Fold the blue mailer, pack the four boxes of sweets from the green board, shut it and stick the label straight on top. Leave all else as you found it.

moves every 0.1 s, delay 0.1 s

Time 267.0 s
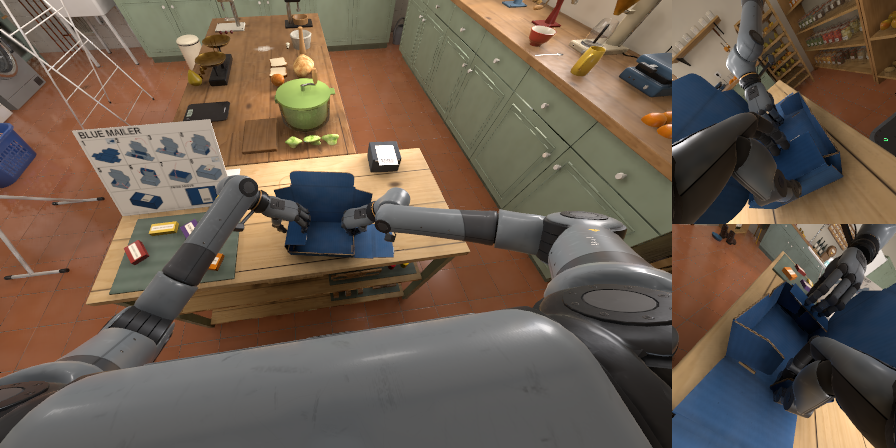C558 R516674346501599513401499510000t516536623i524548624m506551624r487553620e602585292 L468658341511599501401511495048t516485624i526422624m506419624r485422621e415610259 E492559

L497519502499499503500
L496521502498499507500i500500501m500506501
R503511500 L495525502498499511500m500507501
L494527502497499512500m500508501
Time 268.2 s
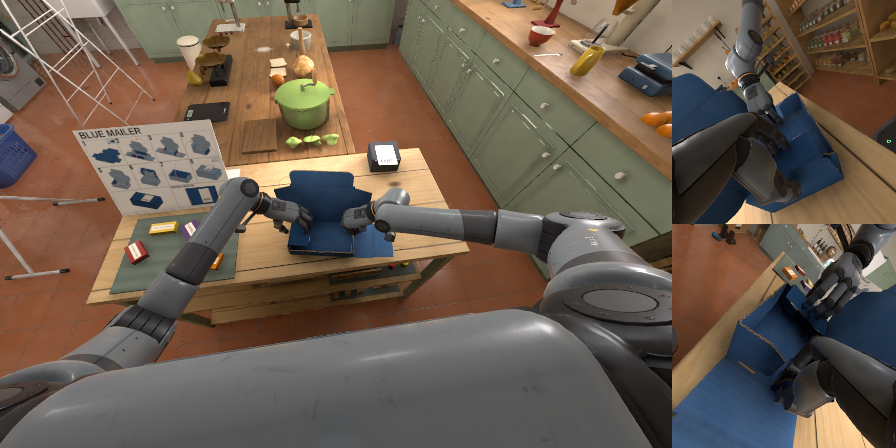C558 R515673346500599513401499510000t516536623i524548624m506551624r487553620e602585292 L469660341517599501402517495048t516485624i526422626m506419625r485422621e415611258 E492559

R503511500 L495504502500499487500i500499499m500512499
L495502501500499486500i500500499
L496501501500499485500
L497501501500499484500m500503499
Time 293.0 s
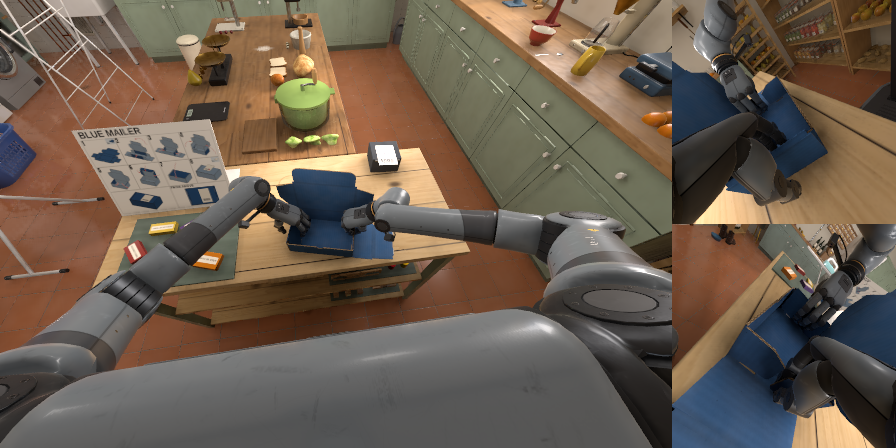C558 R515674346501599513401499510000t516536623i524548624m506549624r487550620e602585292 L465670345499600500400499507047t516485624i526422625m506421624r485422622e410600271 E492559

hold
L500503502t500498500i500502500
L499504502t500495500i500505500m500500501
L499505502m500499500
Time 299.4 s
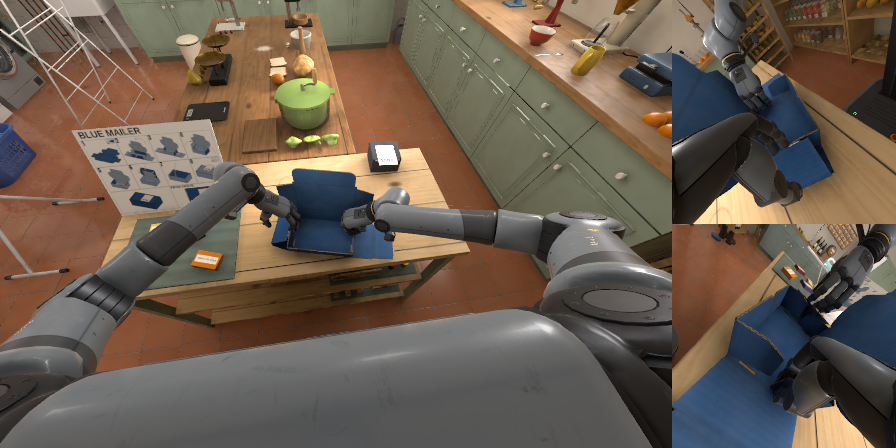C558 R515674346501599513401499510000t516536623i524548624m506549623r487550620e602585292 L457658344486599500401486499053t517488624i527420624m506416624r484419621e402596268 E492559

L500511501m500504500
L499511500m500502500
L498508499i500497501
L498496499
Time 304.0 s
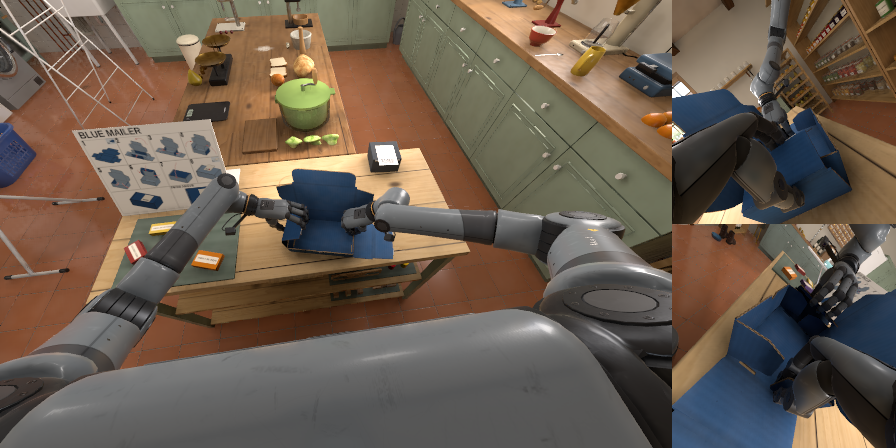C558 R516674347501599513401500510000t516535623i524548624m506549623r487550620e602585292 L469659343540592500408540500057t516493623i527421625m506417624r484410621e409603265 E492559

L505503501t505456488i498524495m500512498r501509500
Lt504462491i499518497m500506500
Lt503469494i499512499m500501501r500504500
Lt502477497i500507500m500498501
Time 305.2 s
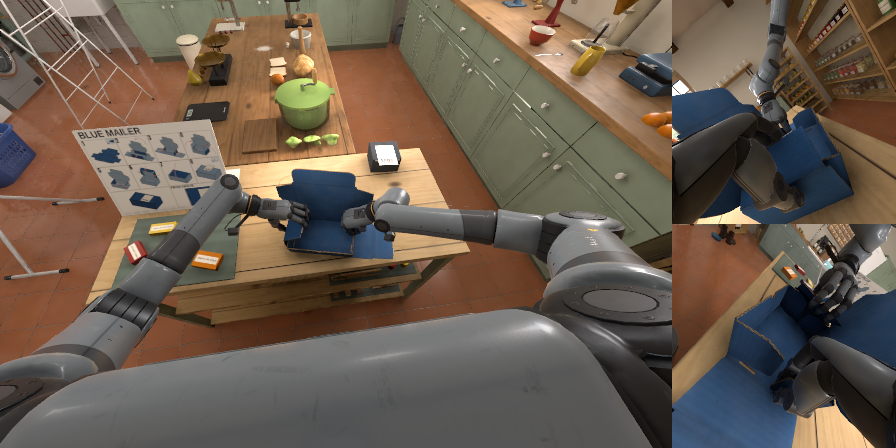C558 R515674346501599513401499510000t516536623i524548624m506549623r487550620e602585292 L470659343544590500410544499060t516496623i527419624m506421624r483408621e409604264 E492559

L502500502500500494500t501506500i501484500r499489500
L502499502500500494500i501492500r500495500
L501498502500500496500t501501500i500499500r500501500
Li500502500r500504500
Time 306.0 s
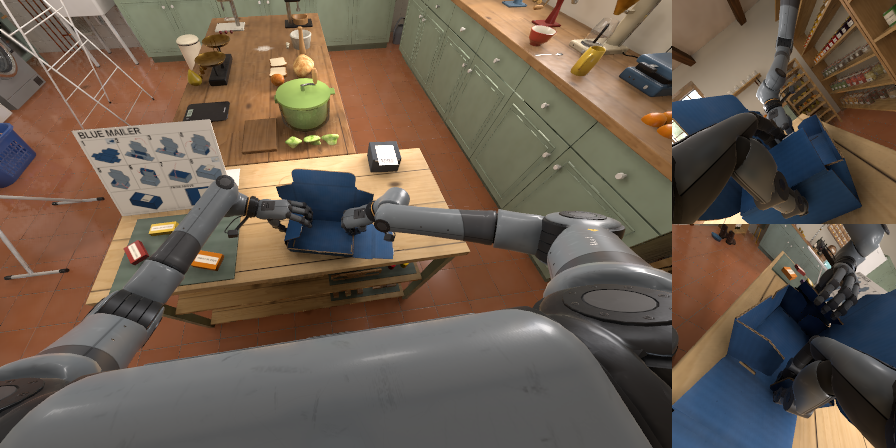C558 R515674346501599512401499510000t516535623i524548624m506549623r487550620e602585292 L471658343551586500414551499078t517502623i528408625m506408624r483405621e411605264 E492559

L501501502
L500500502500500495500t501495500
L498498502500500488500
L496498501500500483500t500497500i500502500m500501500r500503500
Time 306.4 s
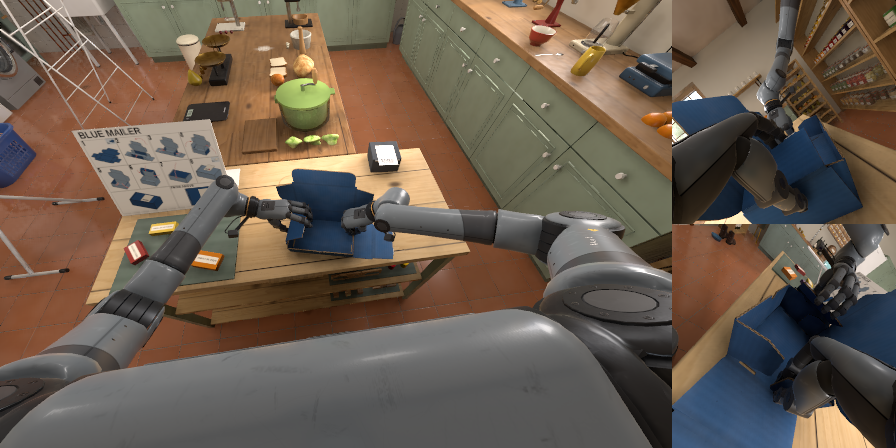C558 R515674346501599513401499510000t516535623i524548624m506549623r487550620e602585292 L471657343558581500419558500076t517500623i528408625m506408624r483407621e412606264 E492559

L496498502500500483500t500493501i500505500m500502500r500502500
L498499502500500488500t500491501m500503500
Lt500493501i500502500m500501500
Lt500496501i500499500
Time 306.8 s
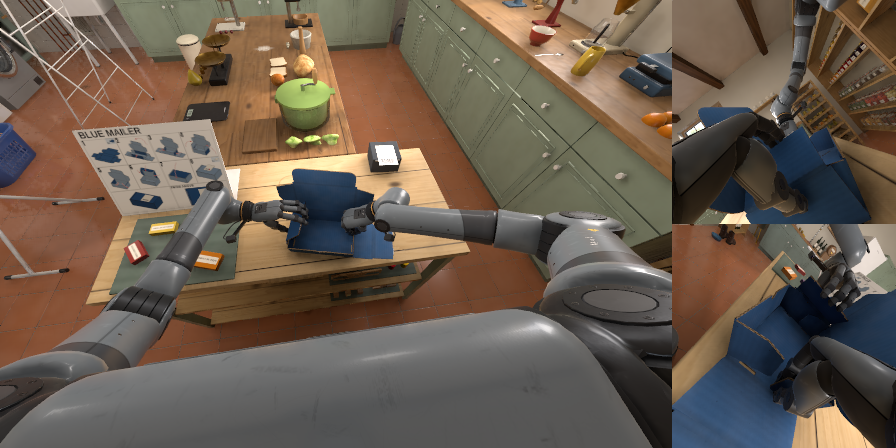C558 R516674346501599512401499510000t516535623i524548624m506549623r487550620e602585292 L470656343571570500430571500073t517501623i527412625m506410624r483406621e416607266 E492559

Lm500499500r500501500
hold
L500502502t500492501i500501500m500501500r500502500
L499502502i500502500
L498503502
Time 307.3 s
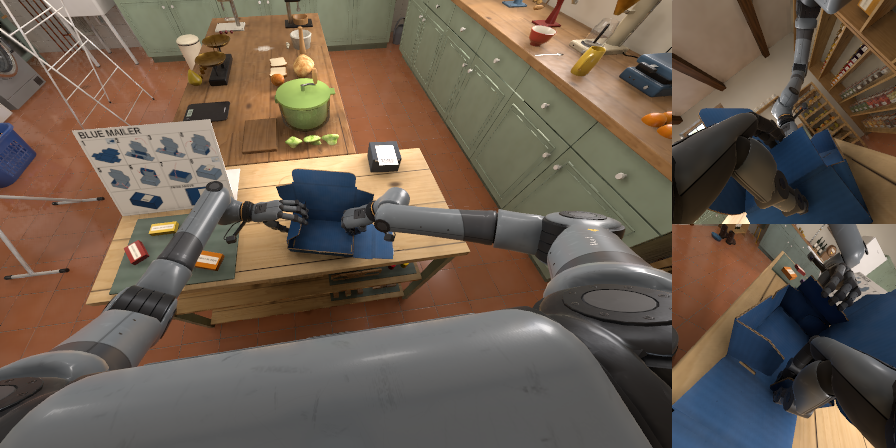C558 R515674346501599513401499510000t516536623i524548624m506549623r487550620e602585292 L470656343571570500430571500073t517501624i527412625m506410624r483406621e416606267 E492559

L498504502t500492500i500502500m500501500
L498504501499500501500t500491500m500502500
L499504501499500503500t500491500i500503500r500503501
L500505502500500505500t500489500i500505500m500503500
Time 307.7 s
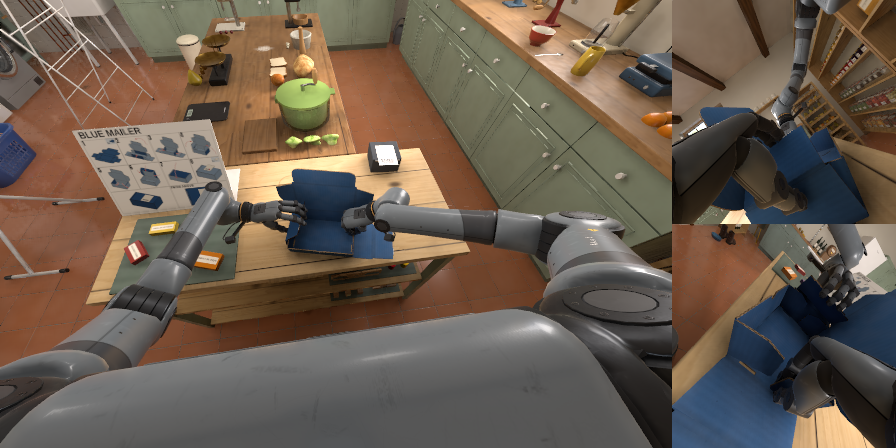C558 R515674346501599513401499510000t516535623i524548624m506549623r487550620e602585292 L469657343570572500428570500069t517498624i527413624m506412624r483405621e415606267 E492559

L501505502500500507500t501488500i500506500m500504500
L501505501499500510500t501487500i499507500m500504500
L501506501499500512500t501486500
L502505501500500514500t501484500i499508500m500504500r500504500
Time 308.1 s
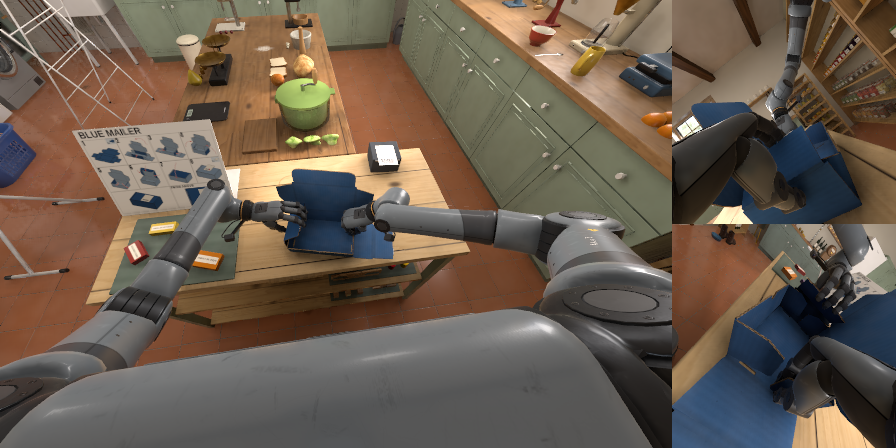C558 R515674346501599513401499510000t516535623i524548624m506549623r487550620e602585292 L468659343558581500419558500063t517495623i527416624m506415625r483406621e413606265 E492559

L503504502500500515500t501483500i499509500m500505500e489495497
L505504502499500515500t501483499i499510499m500505499r500504500e490494500
L505504502499500515500t502482499m500504499r500505500e492494501
L504504502500500513500t502480498i499509499m500503499r500505500
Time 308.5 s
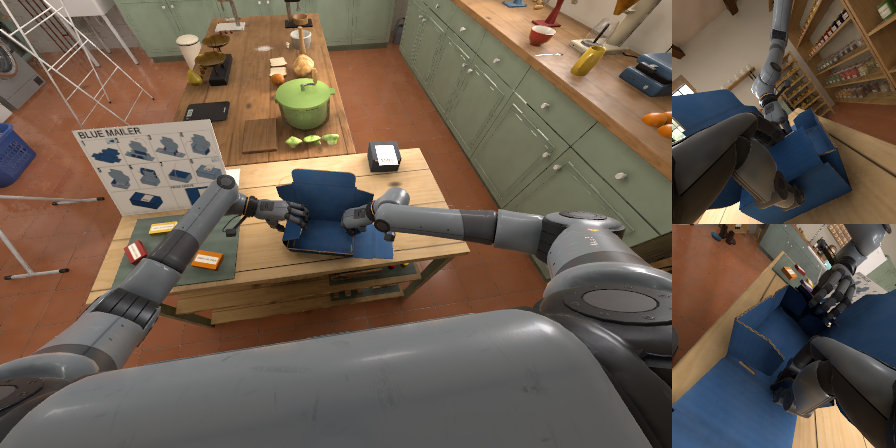C558 R516673346501599513401499510000t516535623i524548624m506549623r487550620e602585292 L469660343538593500407538500056t517492624i527420624m506420624r483409621e409603265 E492559

L503503502500500511500t502480499m500503500r500505500
L502502502500500507500t502478498i499510500m500504500r500506500
L502501502t502478497i499510499
Lt502477497i499510499r500506500
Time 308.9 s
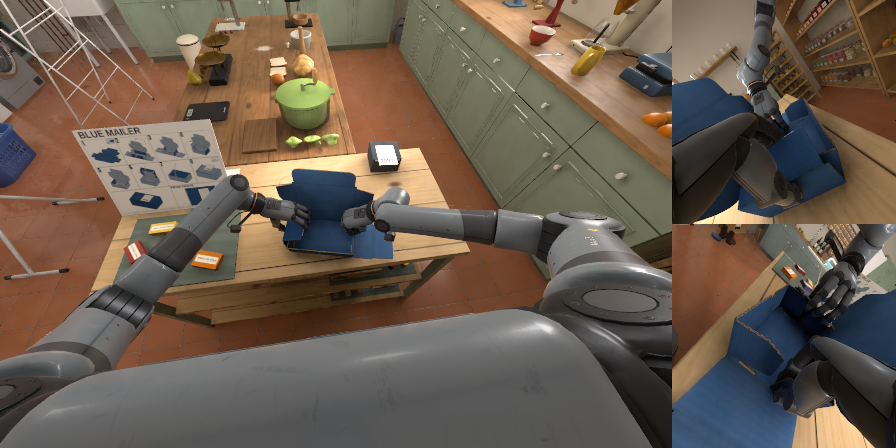C558 R515673346501599512401499510000t516535623i524548624m506549623r487550620e602585292 L469661343527596500404527500051t517490624i526422624m506423624r484411621e408602265 E492559

Lt502475497i499510499
Lt503474497m500502500r500506500
Lt503473496i499511499r500506500
Lt503472496r500506500
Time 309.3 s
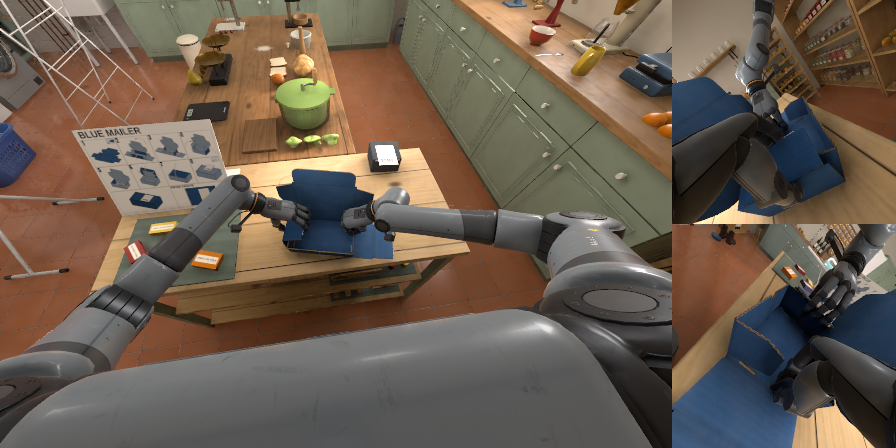C558 R516674346501599512401499510000t516535623i524548624m506549623r487550620e602585292 L469661343526596500404526500050t517490624i526423624m506424624r484412621e408602265 E492559

Lt503471495i499511498r500506500
Lt503474496i500510499r500506500
Lt503476497i500508499m500500499r500505500
Lt502479498i500506500m500499500r500505500
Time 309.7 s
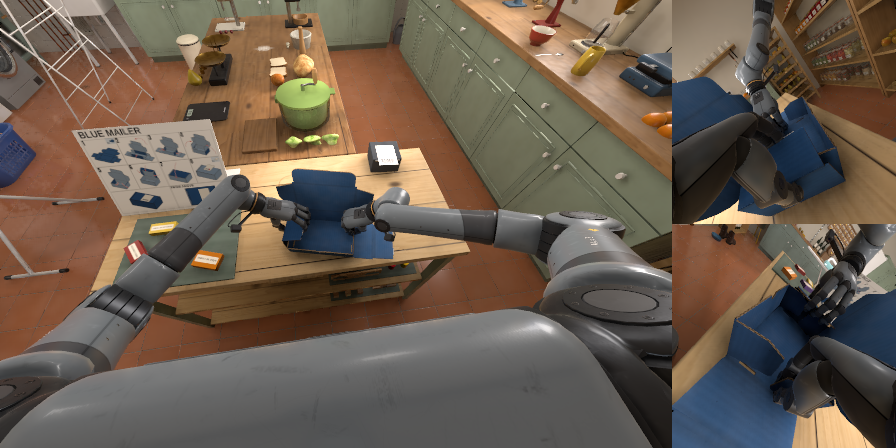C558 R516674346501599512401499510000t516535623i524548624m506549623r487550620e602585292 L469661343526596500404526500051t517490624i526423624m506423624r484413621e408602265 E492559

Lt502483498i500505499r500504500
L501500501500500501500t501493500i500502500r500502500
L501500501500500502500t500501500i500501500m500501500r500499500
L499498501499499503500i500499500m500499500
L497495501499500504500t500501500i500499500m500498500r500498500
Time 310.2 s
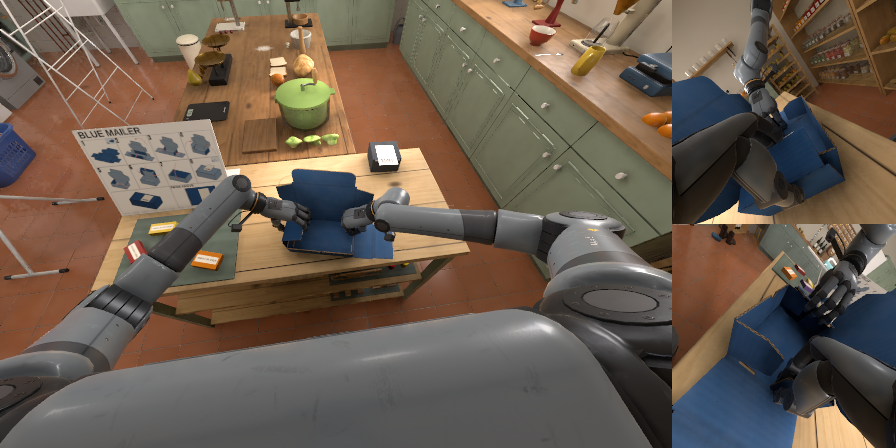C558 R515673346501599512401499510000t516536623i524548624m506549624r487550620e602585292 L469660343523597500403523499054t517493624i526422624m506423624r484411621e407602265 E492559

L494492502500500505500i500498500m500497500r500497500
L491490502500500505500t500503500i500495500m500495500r500495500
L489487502500500504500t500508499i501487500m500488500r499491500
L487483503500500504500t501515499i502484500m500483500r499488500
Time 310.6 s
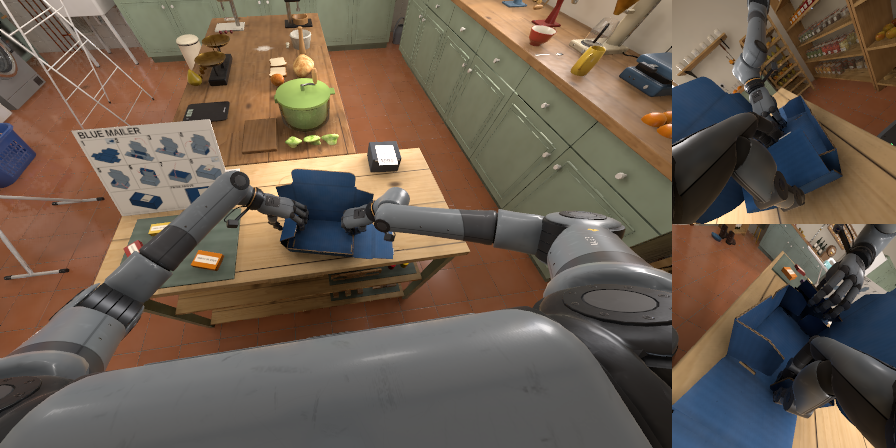C558 R515674346501599513401499510000t516536623i524548624m506549624r487550620e602585292 L464655343516599500401516499070t517499623i527412624m506413624r483403621e403599265 E492559

L483481504500500505500t500515498i502483500m500482500r499488500
L480480504499500505500t500511498i501488500m500483500r499492500
L474482504499500503500t500505499
L467486505i500496499
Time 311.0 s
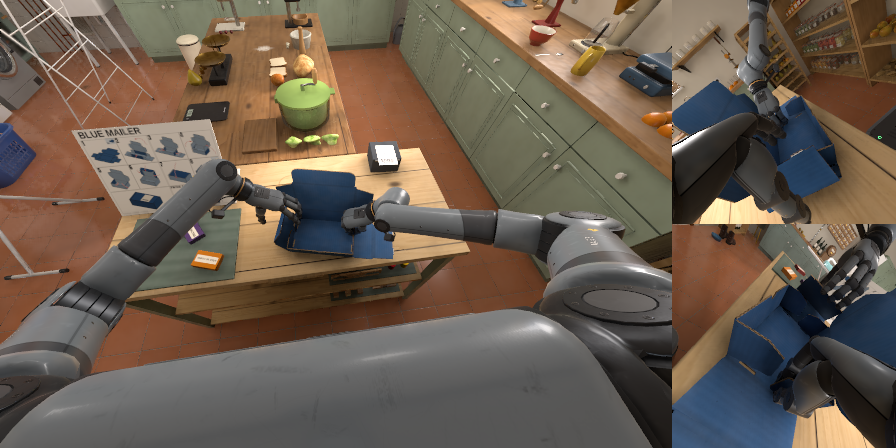C558 R515674346501599513401499510000t516536623i524548624m506549624r487550620e602585292 L454647344510600500400510499096t517513622i529396624m506393624r482393621e398594265 E492559

L458495506500500495500
L451503507500500490500
L453510506499500490500
L461514505499500493500
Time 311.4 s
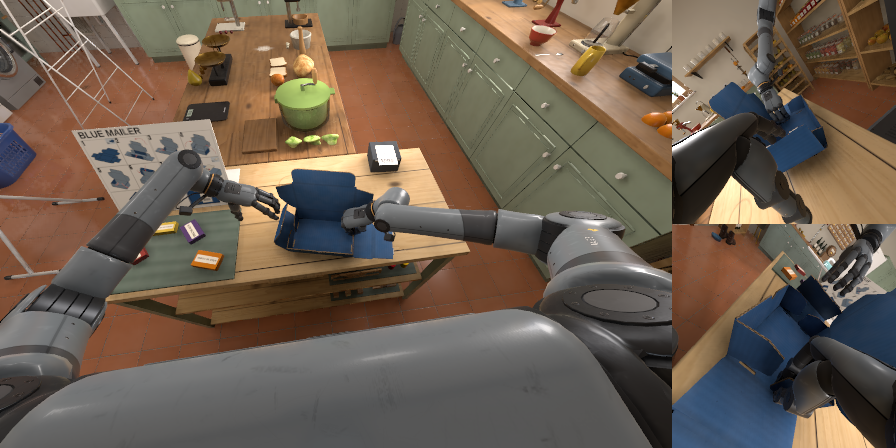C558 R516674346501599513401499510000t516535623i524548624m506549623r487550620e602585292 L435648346522597500403522499096t517513622i529394624m506393624r482393621e396592263 E492559

L477511504500500497500
hold
hold
hold
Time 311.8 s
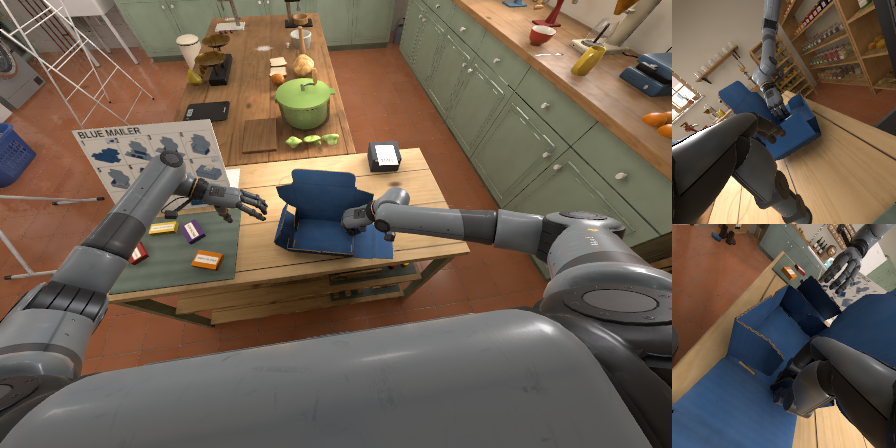C558 R515674346501599513401499510000t516536623i524548624m506549624r487550620e602585292 L431649346524597500403524500096t517513622i529394624m506393624r482393621e396592264 E492559

hold
hold
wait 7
L493507502500500498500t500488502i499509501m500506500r500505500
L489512502500500497500t500483502i499514501m500511500r501511500
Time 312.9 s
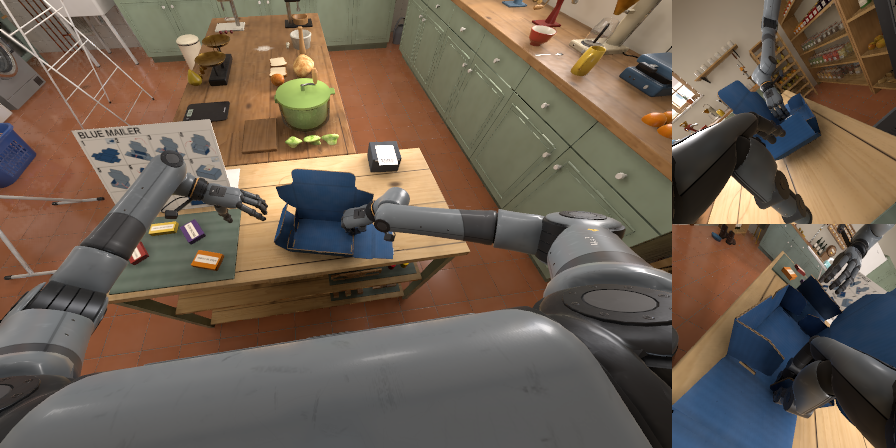C558 R515674346501599513401499510000t516536623i524548624m506549624r487550620e602585292 L430650346525597500403525500096t517510622i529397624m506394624r482395621e396592265 E492559

L497511502499500497500t500484501i499514500m500513500r501512500
L507508502499500497500t500488500i499512500m500513500r501512500
L512507501500500497500t500488500i499512500m500512500r501512500
L511507501500500497500t500493500i499506500m500512500r501512500
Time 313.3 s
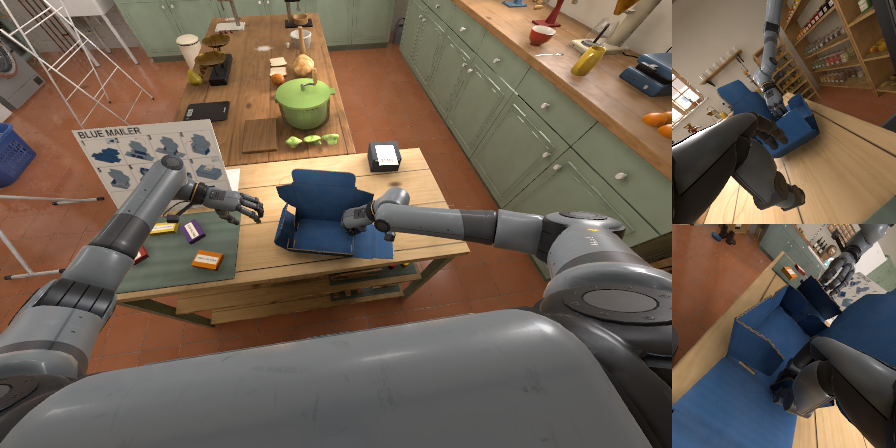C558 R515674346501599512401499510000t516536623i524548624m506549624r487550620e602585292 L432654346529596500404529500060t517491624i527416625m506412624r484411621e398594265 E492559

L511507501500500496500t500494500i500505500m500506500r501510500
L510507502500500495500i500503500m500505500r500505500
L510507502500500496500m500501500r500503500
L510507502500500496500t501485498i499509499m500505499
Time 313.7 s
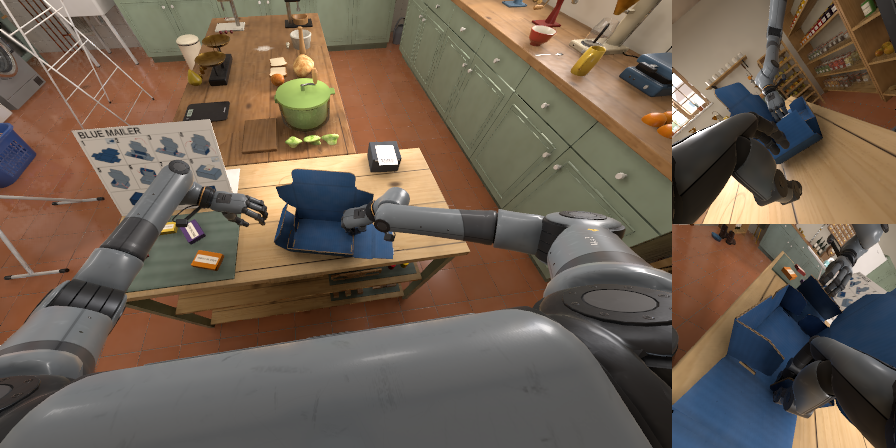C558 R515674346501599513401499510000t516536623i524548624m506549624r487550620e602585292 L437657346536593500407536500048t517484624i526421625m506419624r485421621e401596266 E492559

L509508501500500495500t500499500i500501500m500501500
L508508501500500494500t500503500m500501500
L507509501499500494500m500500501
L506509502499500494500
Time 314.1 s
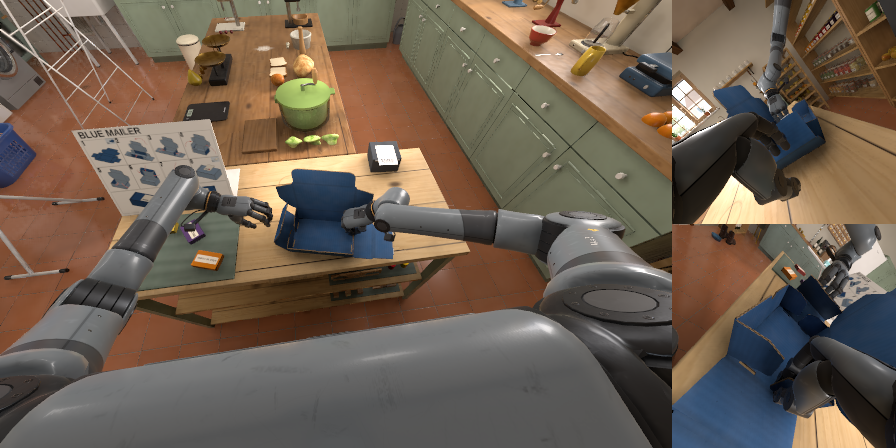C558 R515674346501599513401499510000t516536623i524548624m506549624r487550620e602585292 L441660346544590500410544500046t517484623i526422625m506421625r485421621e404598268 E492559

L506508502500500494500
L508507501500500493500
L515507500500500490500
L521506500500500488500
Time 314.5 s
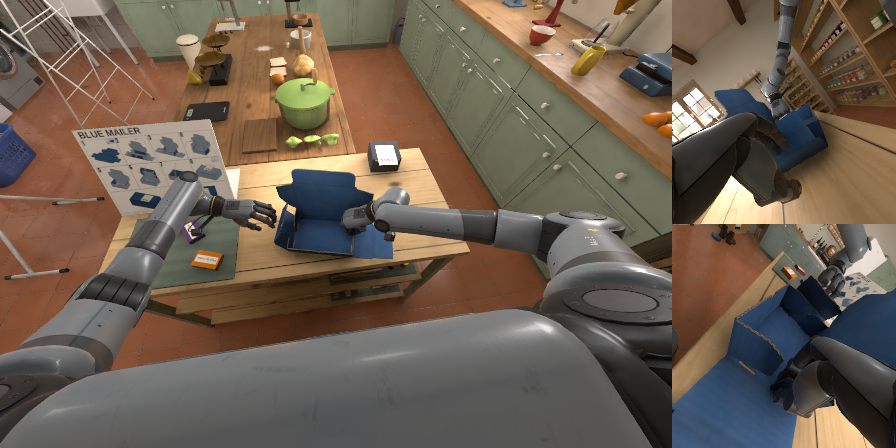C558 R515674346501599513401499510000t516536623i524548624m506549624r487550620e602585292 L445662346553585500415553500046t517485623i526422625m506421625r485421621e409600270 E492559

L523503500500500487500
L523501499500500488500e511503505
L522499499500500490500
L521498500499500493500
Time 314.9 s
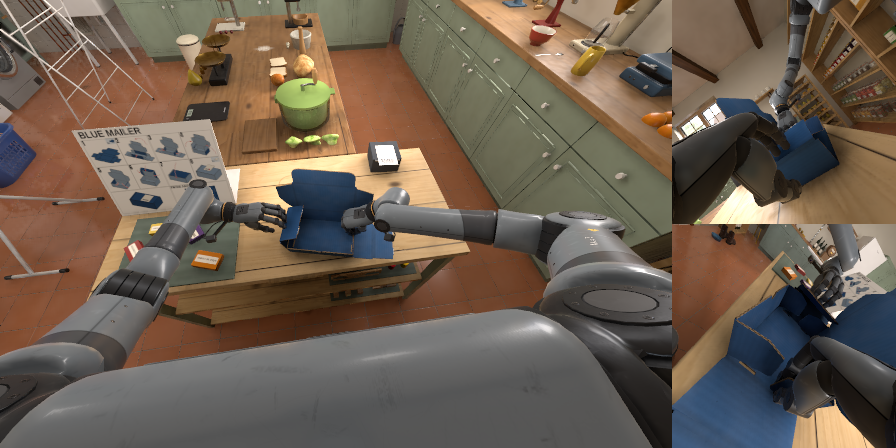C558 R515674346501599512401499510000t516536623i524548624m506549623r487550620e602585292 L455661345567574500426567500046t517485623i526422625m506421625r485421621e414601273 E492559

L521498500
L519498500500500501500
L517498500500500508500
L516497500499500514500
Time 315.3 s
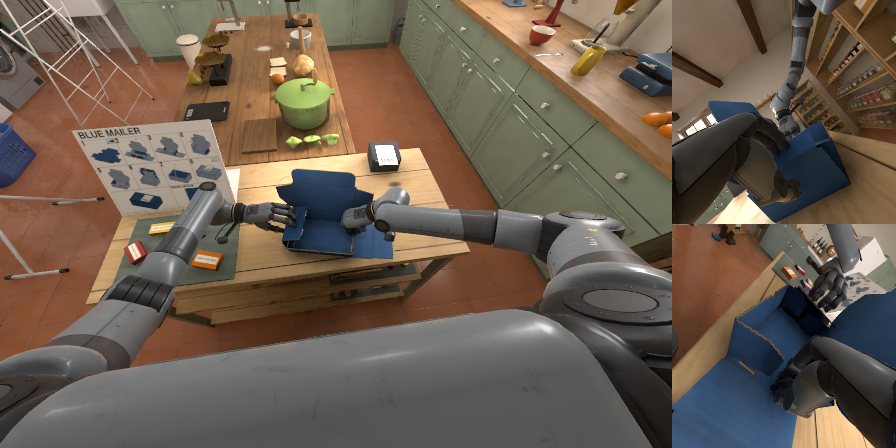C558 R515674346501599512401499510000t516536623i524548624m506549624r487550620e602585292 L464660344563577500423563500046t517485623i526422625m506421625r485421621e414604269 E492559

L515498500500500517500
L514499500500500516500
L509500500500500510500
L503501501
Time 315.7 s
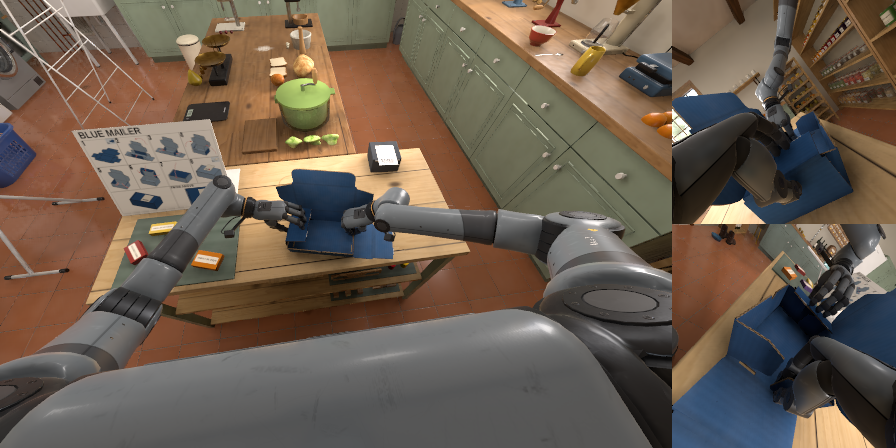C558 R515674346501599513401499510000t516536623i524548624m506549624r487550620e602585292 L468659343548588500412548500048t517486623i526422625m506421625r485421621e410604264 E492559

hold
L500501502
hold
Lt500498500
hold
L501501502
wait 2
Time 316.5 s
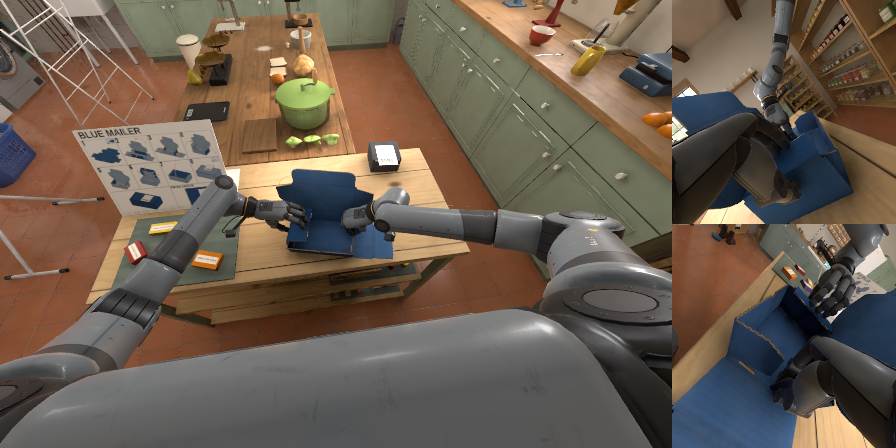C558 R515674346501599513401499510000t516536623i524548624m506549624r487550620e602585292 L469659343548588500412548500048t517486623i526422625m506421625r485421621e410604264 E492559

Lt500497501
hold
L502502502499500504500
L504504502499500511500t500498500e493494501
L506505502500500516500
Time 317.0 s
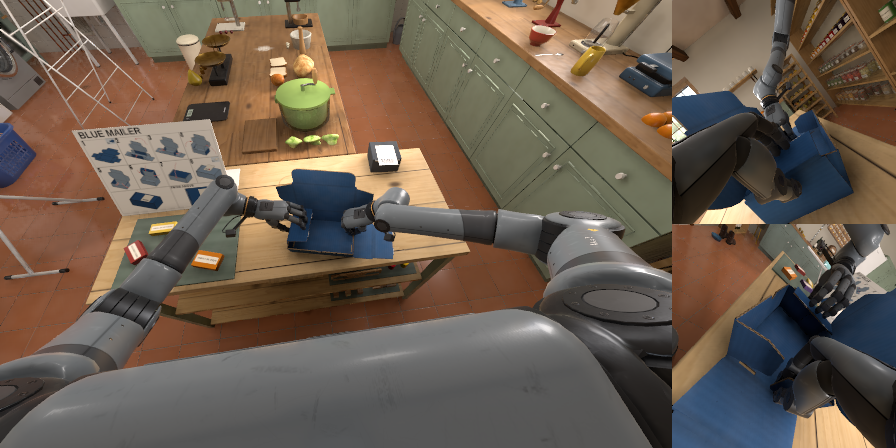C558 R515674346501599513401499510000t516535623i524548624m506549623r487550620e602585292 L469660343541591500409541500047t517485624i526422625m506421625r485421621e409603265 E492559

L505506501500499518500t500498499
L504505501500500519500
L502503501500500519500t501498499
L501500501500499518500
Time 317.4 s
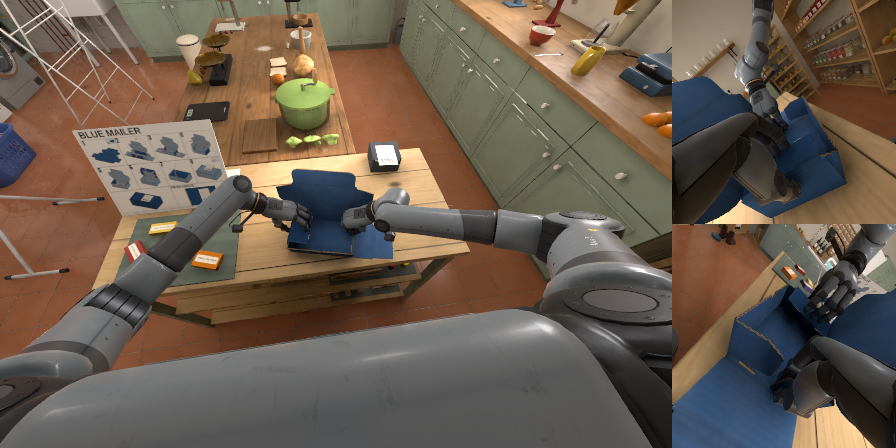C558 R515674346501599513401499510000t516536623i524548624m506549624r487550620e602585292 L470662343518598500402518500046t516484624i526422625m506421625r485421621e406600267 E492559

L500498499500498518500
L500497497501498518500m500501499
L500497496501498518500t501500500m500502499
L500498496501494516500t500501500
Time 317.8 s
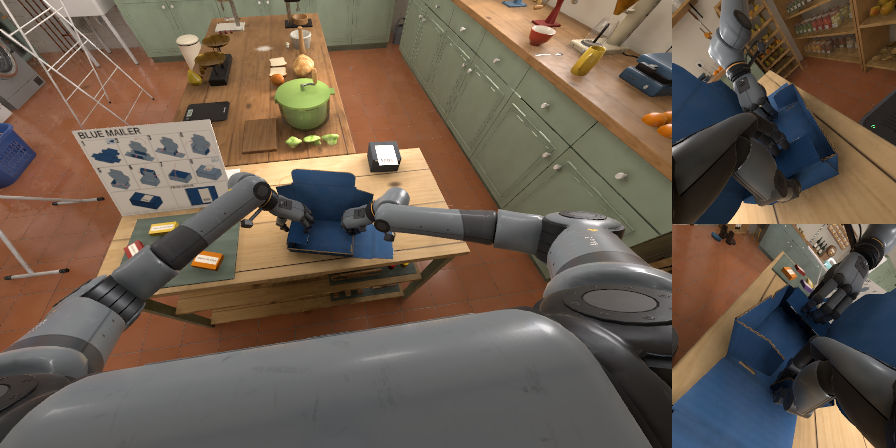C558 R515674346501599513401499510000t516536623i524548624m506549624r487550620e602585292 L469660341488599502401488496046t517483623i526422625m506420624r485421621e404597269 E492559

L500498496502489513500t499502500m500502500
L500499495503486511500m500503500
L501500494503485509500
L502501493504484508500
